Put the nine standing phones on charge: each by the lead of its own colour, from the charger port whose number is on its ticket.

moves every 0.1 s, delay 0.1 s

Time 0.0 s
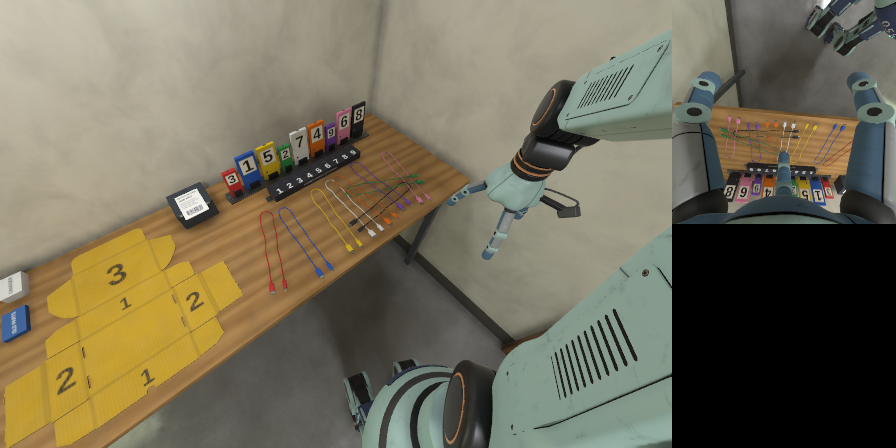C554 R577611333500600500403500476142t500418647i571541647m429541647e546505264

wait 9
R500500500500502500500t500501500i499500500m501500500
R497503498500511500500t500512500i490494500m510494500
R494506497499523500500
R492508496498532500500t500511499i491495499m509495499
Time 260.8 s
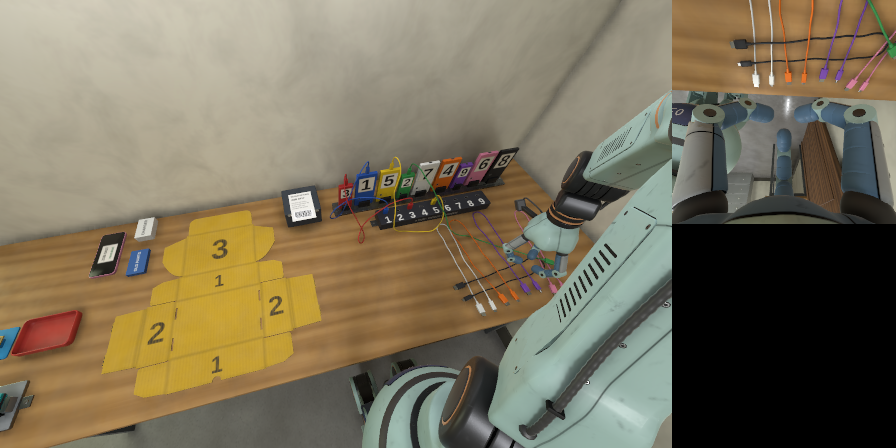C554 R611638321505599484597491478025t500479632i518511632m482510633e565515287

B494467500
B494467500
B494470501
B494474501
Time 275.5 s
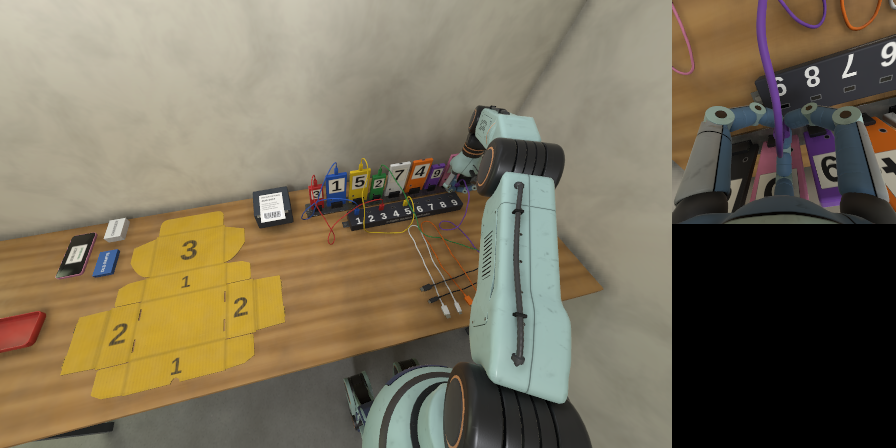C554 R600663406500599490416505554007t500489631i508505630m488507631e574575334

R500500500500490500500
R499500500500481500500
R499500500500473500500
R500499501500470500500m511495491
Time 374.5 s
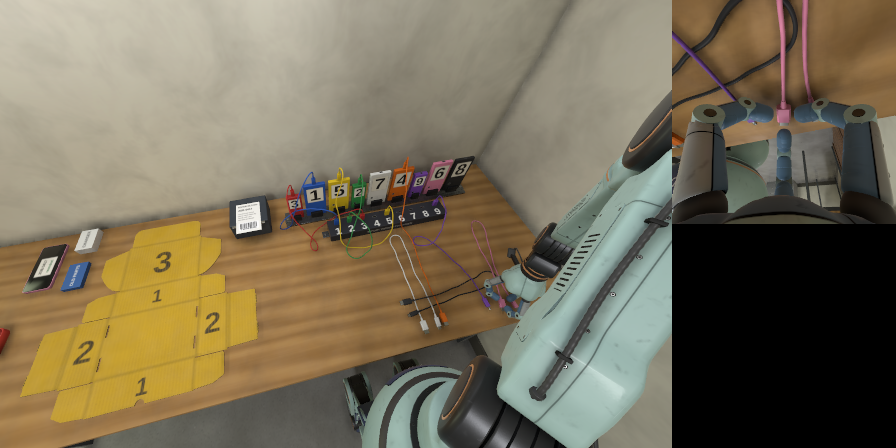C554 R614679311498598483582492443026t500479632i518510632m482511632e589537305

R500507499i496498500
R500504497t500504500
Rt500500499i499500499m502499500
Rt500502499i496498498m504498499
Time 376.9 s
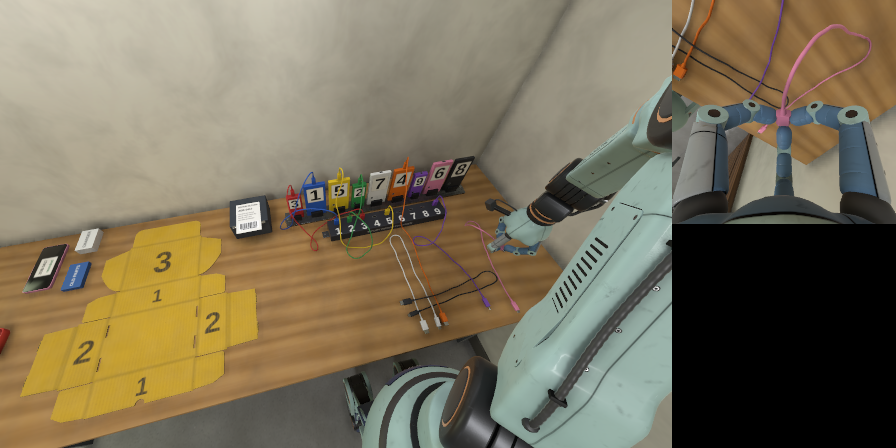C554 R604645342496599510584498554015t500483632i513508631m487508631e569518292

R489491537512460496500
R489492536512461495500
R488491536512461493500
R489491536512461492500
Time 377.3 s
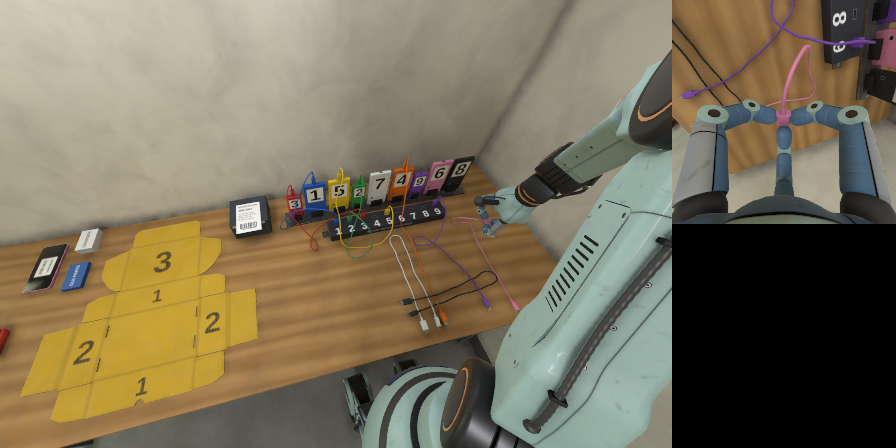C554 R599641358494597524539480590015t500483632i513508631m487508631e567519294

R489491536512462491500
R489491536512462490500
R488491536512463489500
R488491536513463488500
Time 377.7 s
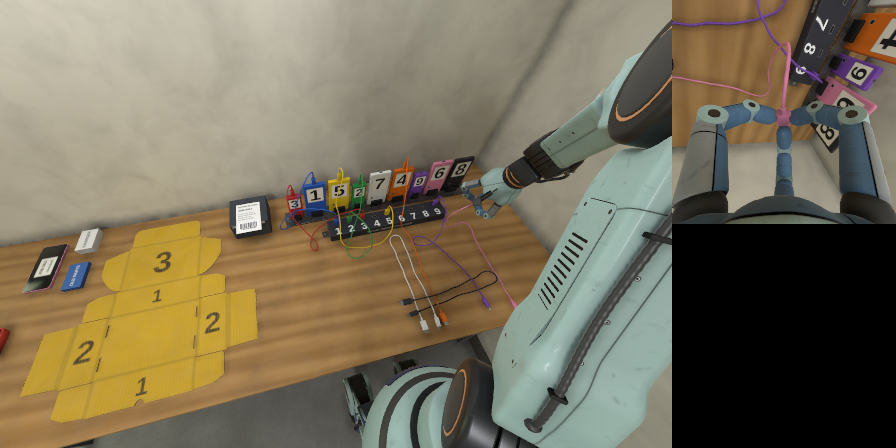C554 R593636376491592537474462589015t500483632i513508631m487508631e566521298

R488492536513464487500
R489492536513464485500
R489491536513466484500
R489491536514467483500
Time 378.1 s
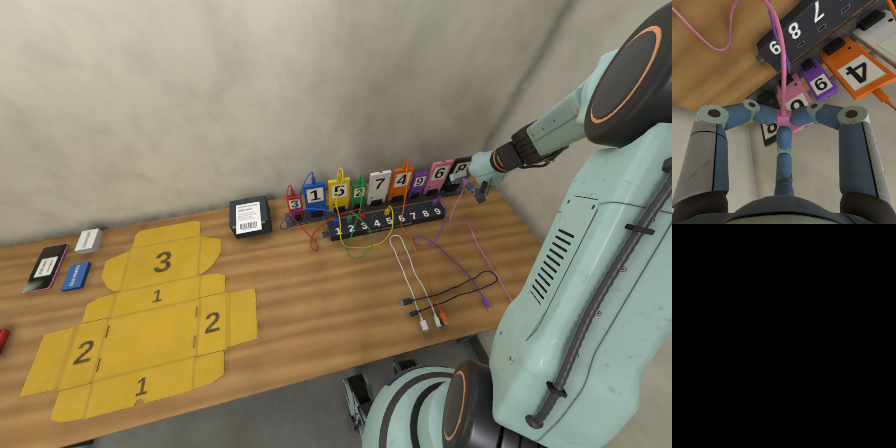C554 R589633390488587547431459559015t500483632i513508631m487508631e565524302

R488493537514468483500
R488500538511474486500
R489508539508482489500
R491514535505490494500
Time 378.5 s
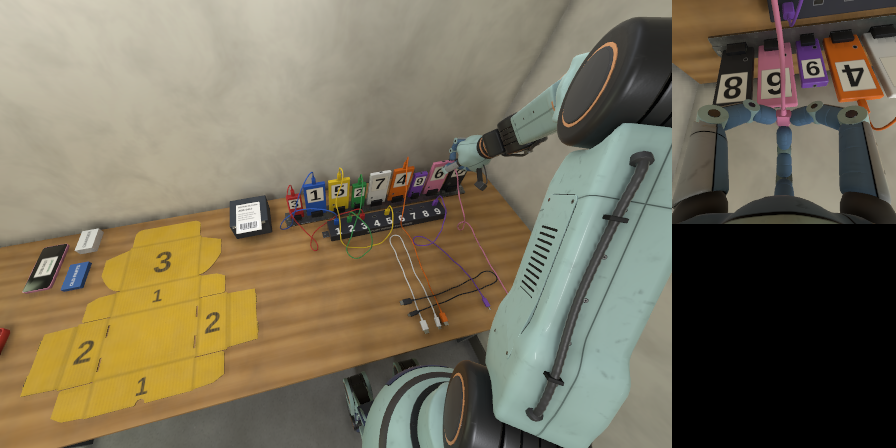C554 R584633407486582556407470522015t500483632i513508631m487508631e565530309

R493514527
R496509514
R499503505
hold
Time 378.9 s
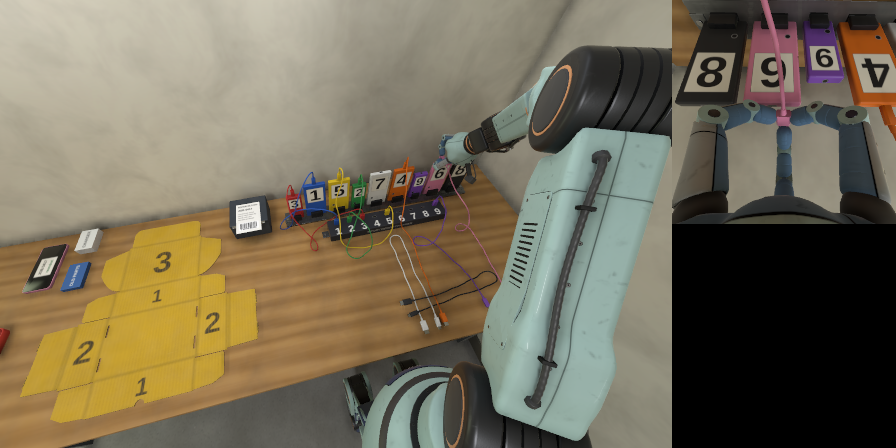C554 R582637415486581557406471518015t500483632i513508631m487508631e565535314

hold
hold
hold
hold
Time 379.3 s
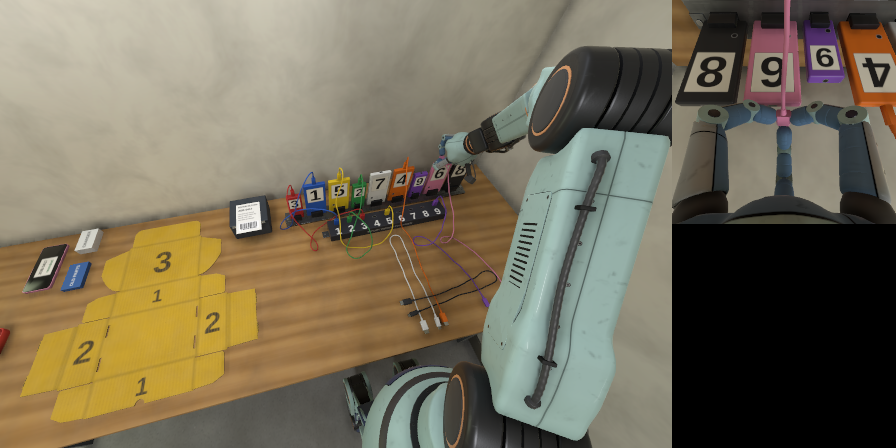C554 R582637415486581557406471518015t500483632i513508631m487508631e565535314

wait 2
R499505499494500499500t500505497i495496497m504497497
R500509499489500498500i494496497m505496497
R501509500491500497500
R501507499495500498500
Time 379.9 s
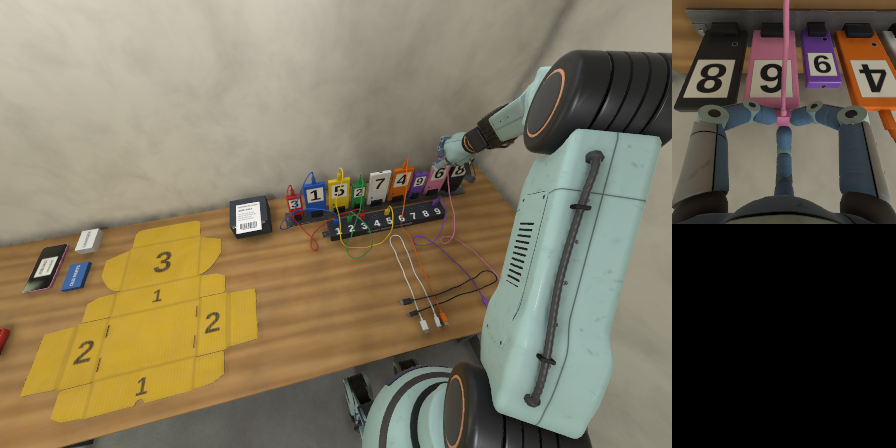C554 R582639414487586549406474521014t500483632i512508631m487507632e565538317

R500505499i495496497m504497497
R500504499t500503499i497497498m503498498
R501505498t500501499i499499499m501499499
R501505497501500501500t500499500i501500500m499500500
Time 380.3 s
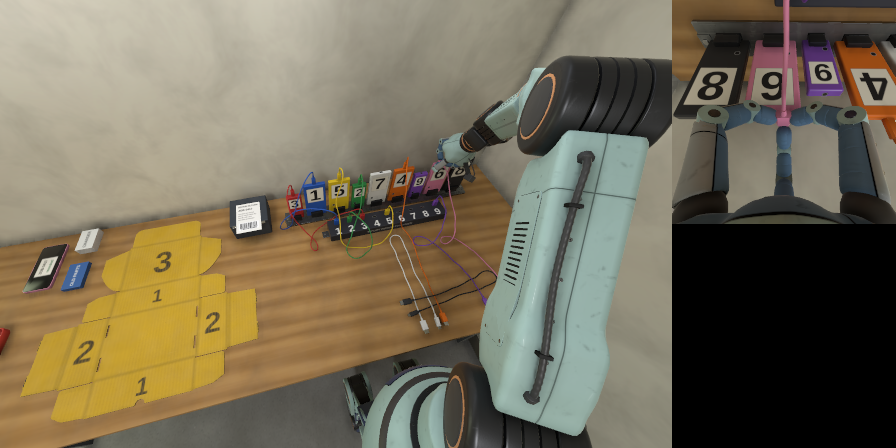C554 R582640414489588547405476522015t500483632i512508632m487508632e565538317

R500506497505500503500t500496500i503501500m498501500
R500506499509500504500
R500505500510500502500t500498500
R500504500509501499500t500501501i501499501m500500501
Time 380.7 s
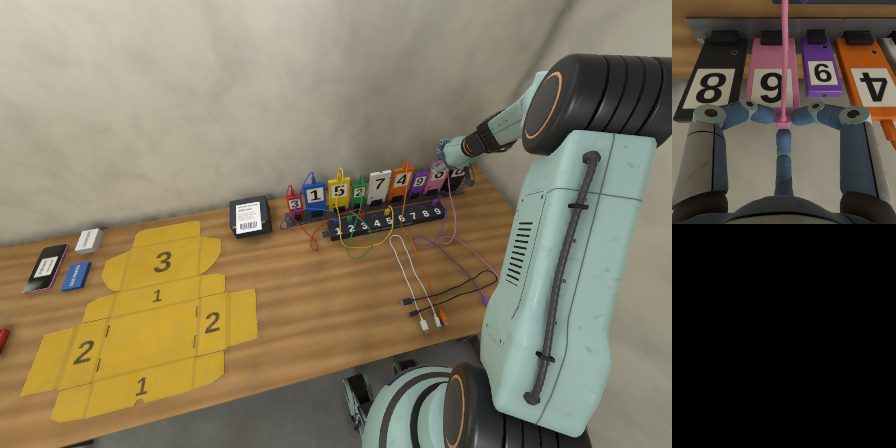C554 R582641414485581556406470518021t500480632i515509632m484509631e566537316

R499504500502503493500t500504500i497497499m502499500
R499504500496505488500t500504499i496497498m503498499
R499503500496506486500
R499503501498505486500t500499501i503502501m502499502
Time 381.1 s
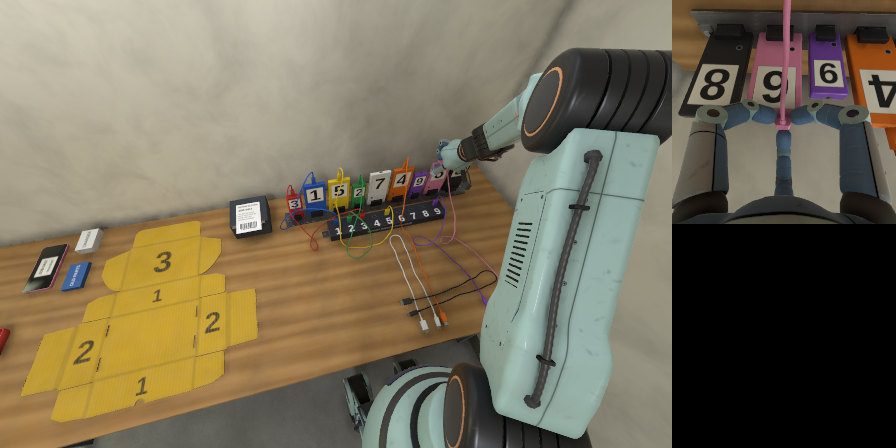C554 R582641414498582557404481523018t500483632i513507631m483509631e562535315

R499503500500504489500i504502502m502500503
R500504499502503491500
R500504500503502492500
R499504500506501495500i500500501m504499501
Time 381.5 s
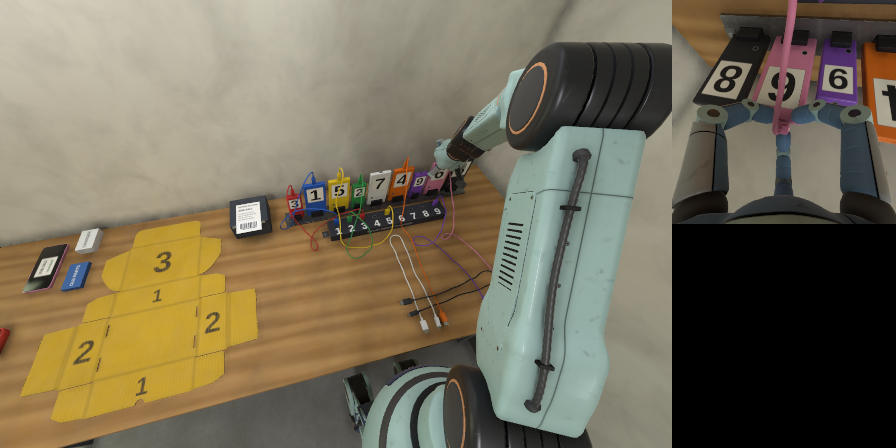C554 R582641414514580558404496528022t500482633i516509633m482510633e557534315

R499503499508501497500i499500500
R501503499507500500500i499500500m505500500
R502503500506498502500
R502503500505497504500m505500499
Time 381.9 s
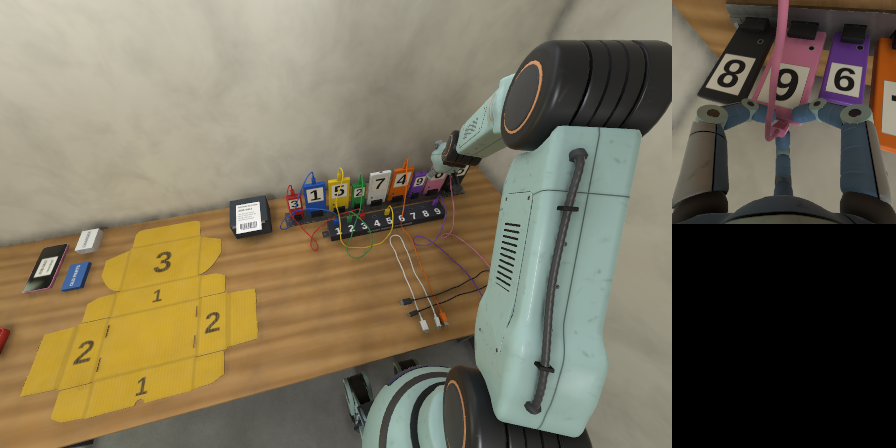C554 R582641414516573567404495528022t500481633i516508633m483509634e558534315

R501503500505496507500m505500499
R501502500506496510500i499501500m505500498
R501502501504495513500
R501502501501493515500m505499498
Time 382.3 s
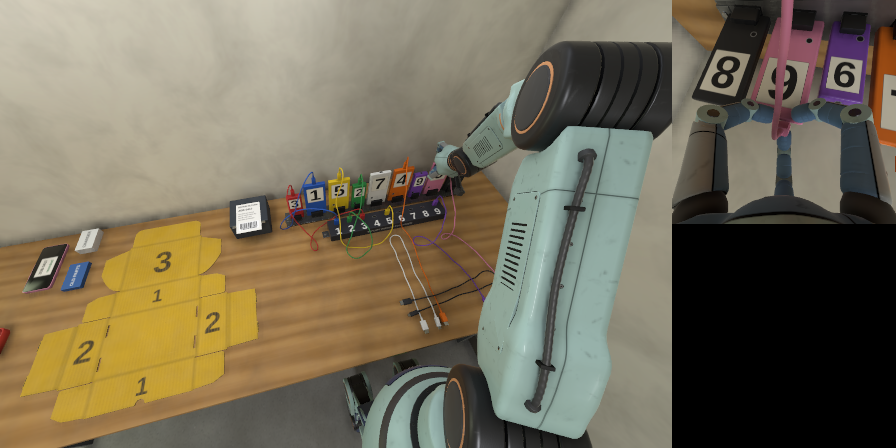C554 R582641415501569573404480521021t500481633i517508633m484510633e562535315

R501502501498492515500i498502500m504499498
R501502500497493513500m502498499
Rt500502499i496499498m504497498
R500501501499499502500t500504498i495497497m504496497
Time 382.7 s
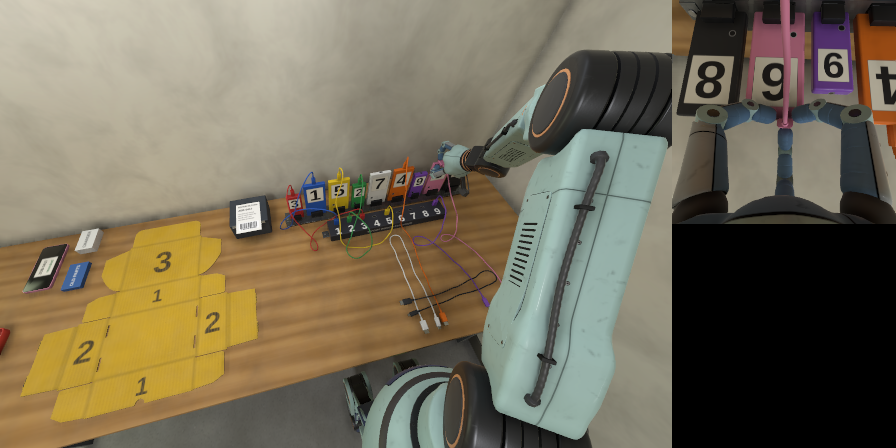C554 R582641414484569570407465513020t500482632i516510633m485510633e567537315

hold
R500500501
R500499501m504497498
Ri497498498m505497497
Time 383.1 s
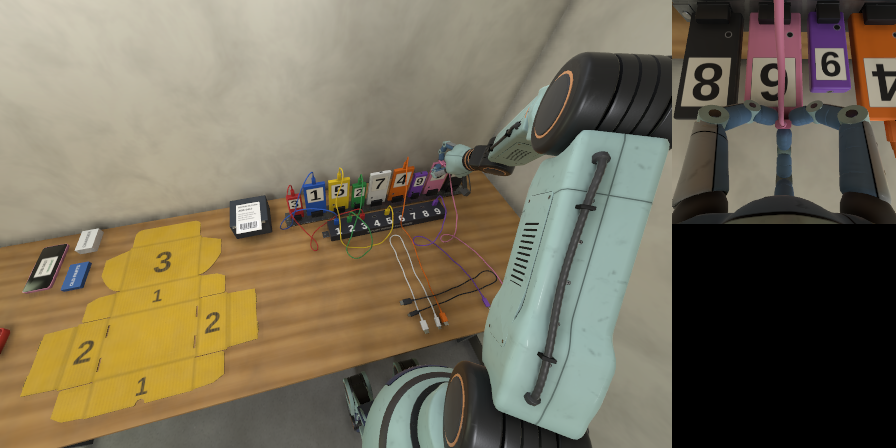C554 R582641414483570570408464513014t500484631i513507631m487508631e568537315

Rt500503499i496498498m506497497
Rt500504499i495498498m506497497
hold
Rt500504498i494497497m507496496
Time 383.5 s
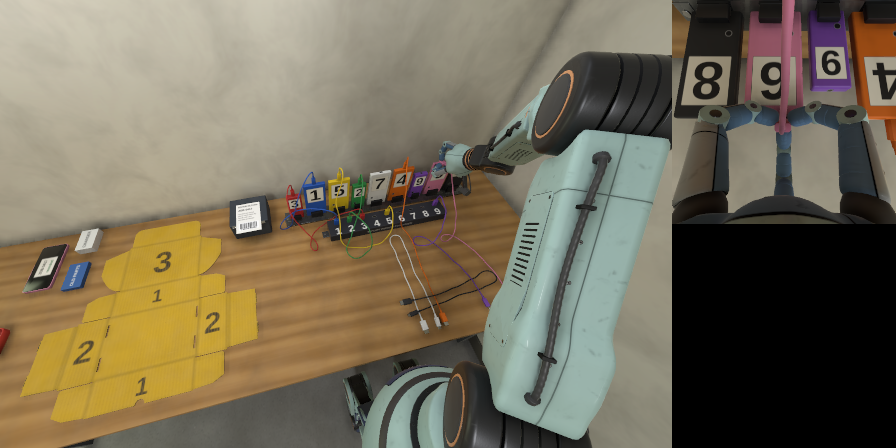C554 R582641415483570570408464513011t500486631i512506630m488507631e568537315

Rt500504498i493496496m508496495
hold
R499501500t500504498
Ri494497497
